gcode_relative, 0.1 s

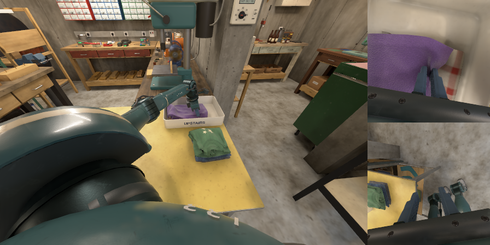R 341 -211 1018, 23 29 -93, -34 -87 -36, 42. L 611 447 852, 26 -16 -95, -67 -74 -6, 10. Base. Head 45 41. Camera 89 59 1341, 54 53 -66, 70 -71 0

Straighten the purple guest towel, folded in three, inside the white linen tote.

T2 G91 G1 X0.9 Y1.0 Z0.2 A-0.1 B0.0 C-0.1 S5.6
